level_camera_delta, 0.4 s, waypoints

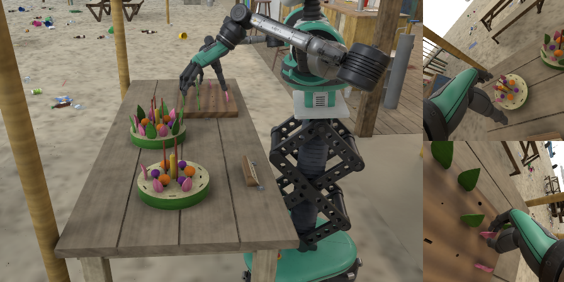R -75 570 1790, 16 95 27, -98 18 -6, 15, tips 15 32 124, 24 62 125, 7 63 125, -10 40 66, -21 39 59. L -20 331 987, 0 100 0, 98 0 18, 96, tips 15 12 123, 21 -106 124, 4 -106 125, -13 -107 122, -28 -104 102. Base. Camera 612, 0 45 89, 100 0 0

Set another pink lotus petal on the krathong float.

R501504500500500500495t500503500i500496500m500497500r500500501l500500500 L500500500 B500500500
